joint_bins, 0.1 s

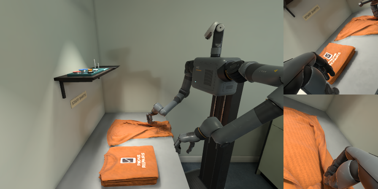R joints -8 25 -29 93 -18 -83 109, 421 -333 65, 1 1 -100, 27 -96 -1, 0, tips 16 38 124, 24 50 125, 6 50 126, -13 48 121. L joints 41 93 -90 113 -68 -1 141, 420 252 203, 7 -6 -100, -80 59 -9, 28, tips 17 -24 124, 26 -69 125, 6 -69 125, -15 -69 121. Torso joints 870. Base. Camera 808 785 722, -26 -92 -29, -96 27 -2

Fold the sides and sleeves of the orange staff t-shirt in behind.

128 128 128 127 127 129 129 0 128 128 128 128 128 128 128 128 128 128 128 128 128 128 128 128 128 128 128 75 128 128 128 128 128 128 128 128 128 128 128 128 128 128 128 128
